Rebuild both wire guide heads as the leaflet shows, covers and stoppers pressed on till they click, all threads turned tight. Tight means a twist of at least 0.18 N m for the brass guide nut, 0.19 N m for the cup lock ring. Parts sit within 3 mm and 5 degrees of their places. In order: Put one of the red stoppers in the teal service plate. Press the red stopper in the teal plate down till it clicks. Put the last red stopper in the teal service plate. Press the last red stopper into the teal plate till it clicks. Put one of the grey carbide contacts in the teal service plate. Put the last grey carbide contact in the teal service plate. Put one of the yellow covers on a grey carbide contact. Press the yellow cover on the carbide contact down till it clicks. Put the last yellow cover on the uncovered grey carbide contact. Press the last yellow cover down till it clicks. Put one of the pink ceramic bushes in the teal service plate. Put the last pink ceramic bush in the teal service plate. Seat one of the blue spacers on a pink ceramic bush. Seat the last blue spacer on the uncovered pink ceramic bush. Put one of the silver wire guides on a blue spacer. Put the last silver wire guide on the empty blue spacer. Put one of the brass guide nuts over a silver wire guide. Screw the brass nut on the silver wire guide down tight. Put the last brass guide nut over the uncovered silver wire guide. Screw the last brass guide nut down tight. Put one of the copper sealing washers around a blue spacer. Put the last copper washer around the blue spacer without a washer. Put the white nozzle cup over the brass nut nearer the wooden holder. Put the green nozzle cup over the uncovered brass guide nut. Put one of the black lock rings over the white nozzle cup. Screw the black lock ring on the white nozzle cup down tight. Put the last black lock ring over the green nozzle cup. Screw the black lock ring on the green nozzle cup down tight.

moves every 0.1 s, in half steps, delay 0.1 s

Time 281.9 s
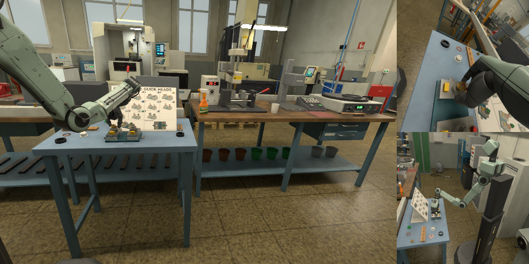C521 R387585500500600500405500531022t519529648i519587650m508553589r487549579e386551420

R537500517i501490499
R533500496
R520500471
R505498455
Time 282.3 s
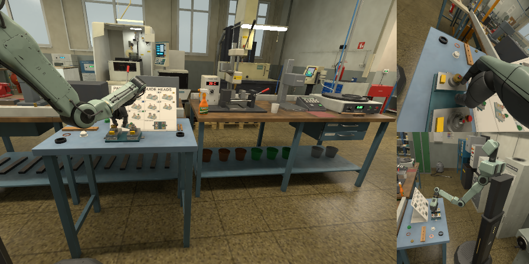C521 R393586504499600500405500532018t519529648i520579649m508553589r487549579e389548423

R485500453i499502500
R472502459i499505501
R468502482i498506501
R471502506i498507501
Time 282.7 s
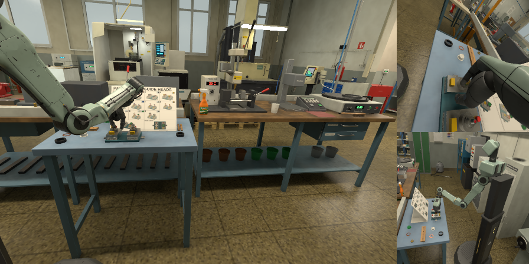C521 R391585495500600500405500532017t519529648i521577649m508553589r487549579e386552416

R482502528i499504500
R496500543i499505500
R514500550
R531500547i499499500
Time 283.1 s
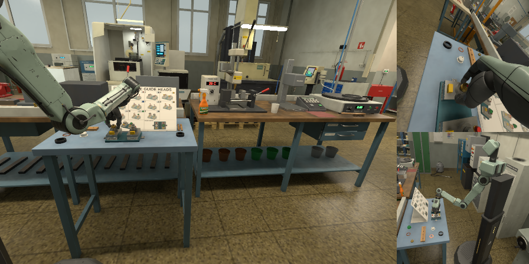C521 R386585498500600500405500531021t519529648i520586650m508553589r487549579e385551418

R538502523i499495500
R533500496i500495500
R517498471502500499500i500498500
R503498456i500499500
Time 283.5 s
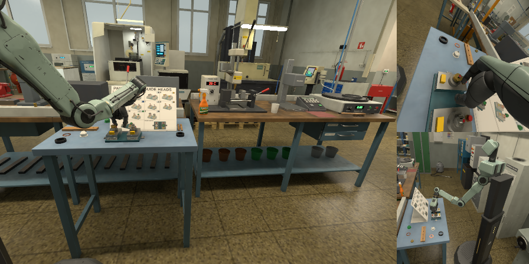C521 R393586504499600499405500532021t519529648i519585650m508553589r487549579e389548423

R484502451
R467502450
R461502475i498509501
R465502505i499509501
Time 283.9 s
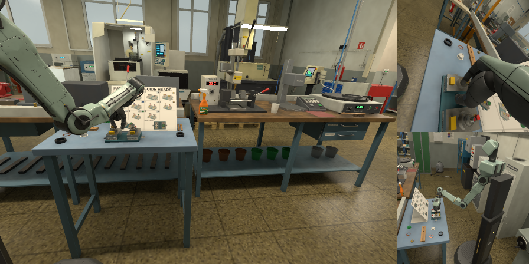C521 R392585495500600501405500532017t519529648i521578649m508553589r487549579e386552416

R481502530i500502500
R499502543i500499500
R514500545
R530498540i499495499
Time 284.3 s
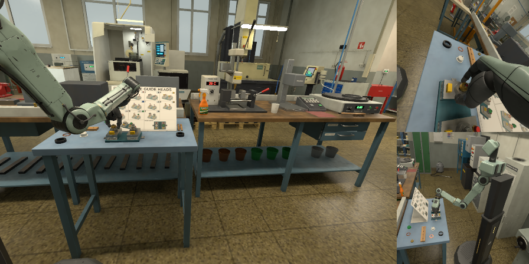C521 R387586499500600500405500531023t519529648i520588650m508553589r487549579e385551418

R536498520i500493499
R533500496i500494499
R518500472i500496500
R503498456i500499500
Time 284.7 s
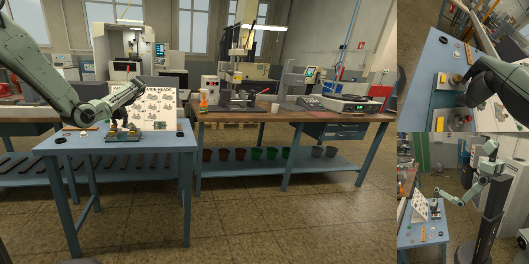C521 R393586504500600500405500531020t519529648i520583650m508553589r487549579e389548423

R486500450
R469500453i499506501
R463502478i498508501
R468502506i499507501
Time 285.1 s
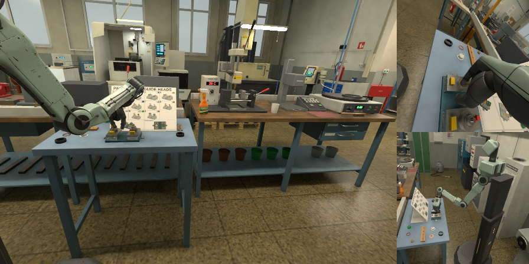C521 R392585495500600501405500532018t519529648i520579649m508553589r487549579e386552416

R481502530i499503500
R495502541
R502500529i499499500
R504500514
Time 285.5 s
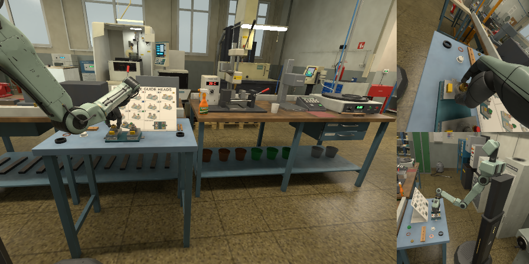C521 R387586499500600500405500531022t519529648i520588650m508553589r487549579e385551418

Ri500495499
Ri500494499
Ri500493499
hold
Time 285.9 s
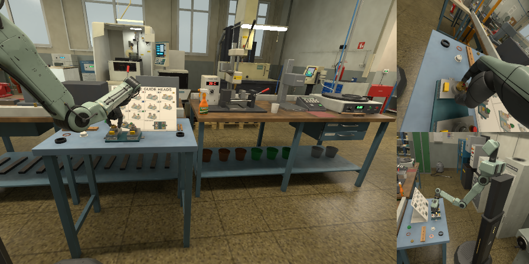C521 R387586500500600500405500531022t519529648i519588650m508553589r487549579e385551420

R507500503i500492499
R517500516i501492499
R530500529i501491499
R537500517i501490499
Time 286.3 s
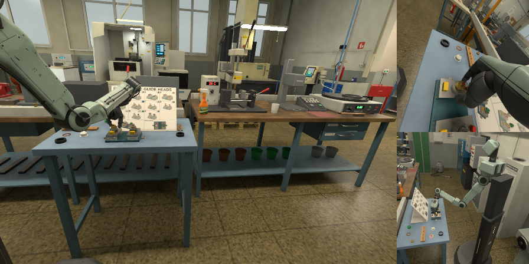C521 R387586502500600500405500531022t519529648i519587650m508553589r487549579e386550421

R535500495i501491499
R520500471
R503498456i500499500
R485500453i499504500
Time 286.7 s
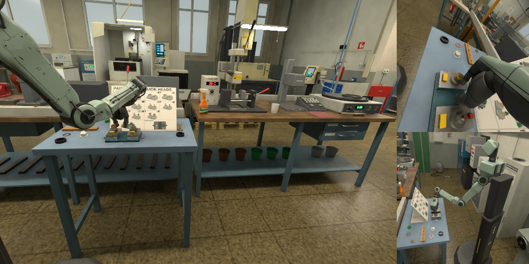C521 R394586502500600500405500532017t519529648i521577649m508553589r487549579e389549422

R472502459i498508501
R468502482i498509501
R471502506i499508501
R482502528i499503500
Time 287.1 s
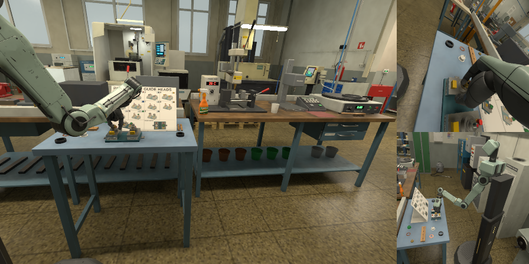C521 R390586494500600500405500532019t519529648i520581650m508553589r487549579e385553415

R497500544i499502500
R513500548
R529500543i499497500
R537500522i500495500
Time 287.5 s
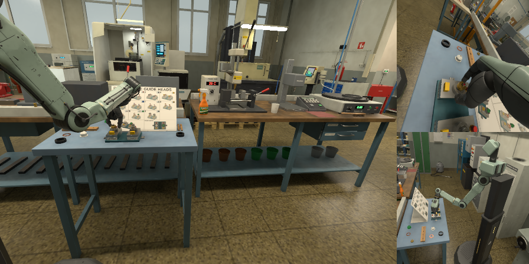C521 R387586501500600500405500531023t519529648i519589650m508553589r487549579e386550421

R533498496i500495500
R518498472i500497500
R507500458
R510502463
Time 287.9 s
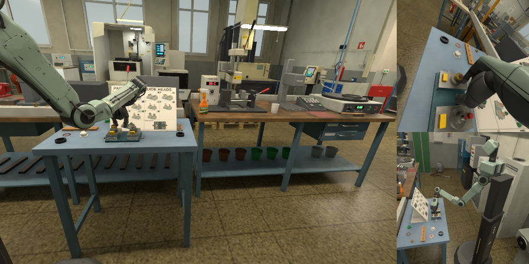C521 R394585502500600501405500532020t519529648i520584650m508553589r487549579e389549422

R515502474
R512500511i499503500
R501500539i500502500
R484502546i500501500
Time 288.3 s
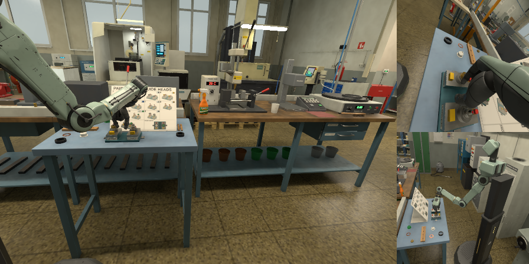C521 R397586497500600500405500532020t519529648i520582650m508553589r487549579e390549420

R468500536
R457498515
R453496496
R460500480
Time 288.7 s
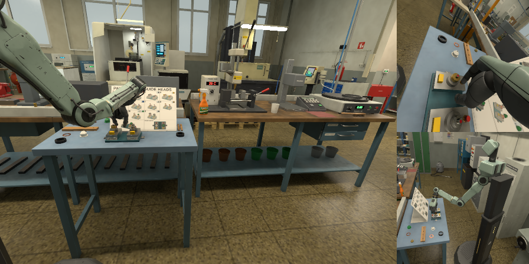C521 R391586506500600499405500531020t519529648i520584650m508553589r487549579e388547425

R469502472
R483502480
hold
hold
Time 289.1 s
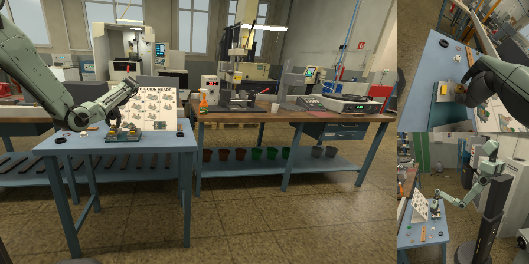C521 R384586502500600500405500532020t519529648i520584650m508553589r487549579e384551420

R500500500
hold
hold
hold
R502500499
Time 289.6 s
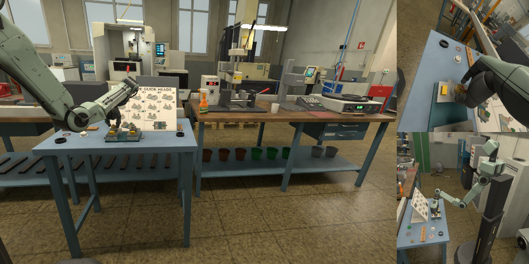C521 R384586502500600500405500531020t519529648i520584650m508553589r487549579e384551420

R511500495
R525498494
R530498510
R533500527
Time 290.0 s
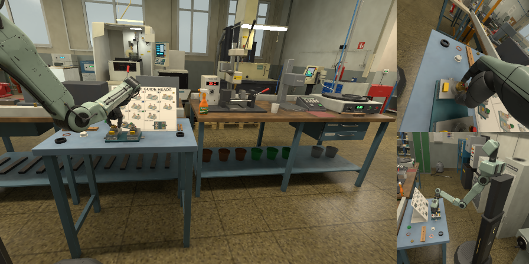C521 R387586501500600500405500531022t519529648i520588651m508553589r487549579e385551420

R536500520i500494499
R532500499i500494499
R518500472i500496499
R503498456i500499500
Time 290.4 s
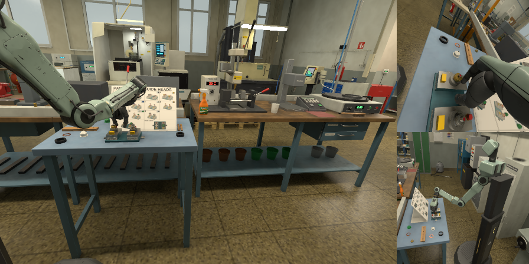C521 R394586503500600500405500531020t519529648i520583650m508553589r487549579e389548423

R486500450
R466500446i500502500
R457500465i499507501
R463500502i499508501
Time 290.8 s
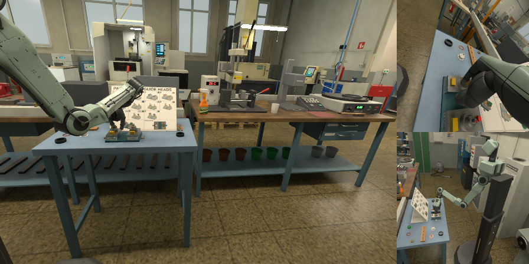C521 R391585494500600501405500532018t519529648i520579649m508553589r487549579e387552415

R480504532i499503500
R498504546i499500500
R515500547i499499500
R525498541i500495499
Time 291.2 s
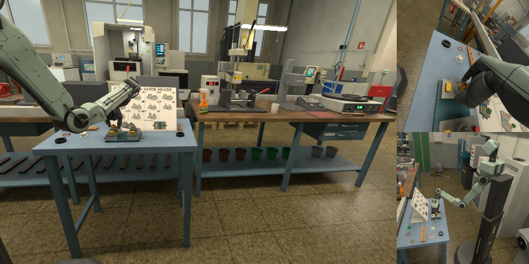C521 R387586501500600500405500531023t519529648i519589650m508553589r487549579e385551418

R515498528i501493499
R496500517
R480500503i500499500
R474500488
